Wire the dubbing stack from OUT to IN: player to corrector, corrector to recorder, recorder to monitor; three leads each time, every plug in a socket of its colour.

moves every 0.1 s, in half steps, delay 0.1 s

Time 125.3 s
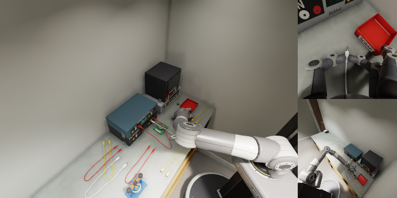C541 R568754476512574567597479507004t500484659i530603672m500511661r470604672e543648350

hold
R500498497
R496476490i500498501r500496502
R494450476503500503500
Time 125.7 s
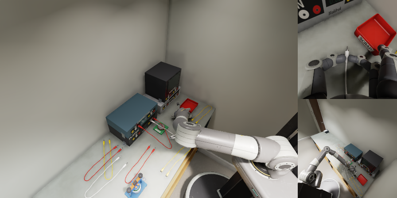C541 R569754476512574566597478507004t500484659i530597675m500511661r470600674e543647350

R489436443507502505500t500522484i500497501m500467474r500498501
R481436410511504506500t500519487i500497501m500471479r500497501
R472442394511502506500t500520486m500470477r500498501
R465450392510500505500t500522484m500467473r500498500
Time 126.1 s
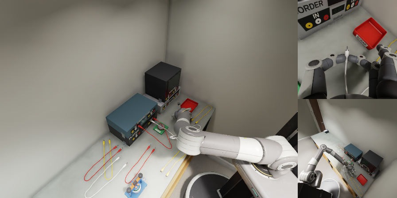C541 R566742464510571570598481505004t500484659i530594677m500511661r470596676e542640333

R449452401507496502500t500523483m500466472
R434448411507490499500i500501500r500499500
R424446423504484496500
R416446430500480494500
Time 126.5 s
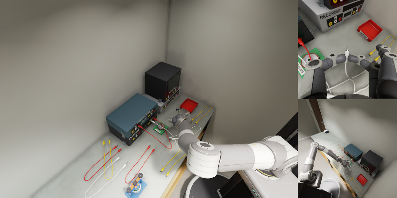C541 R553729440505566575598483509004t500484659i530594677m500511661r470594676e550622307

R410444438500478494500e560370516
R407442444500476494500e562384528
R404442443499476493500e560400537
R402442448499476493500
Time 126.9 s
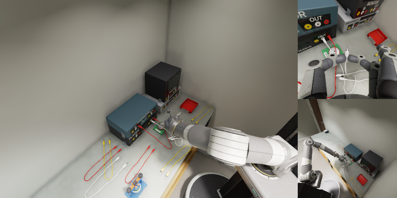C541 R535718428496566575595479524004t500484659i530595677m500511661r470594676e560601310

R402448450499474493500
R398452446498472491500
R396466443499470490500
R396484443499468490500
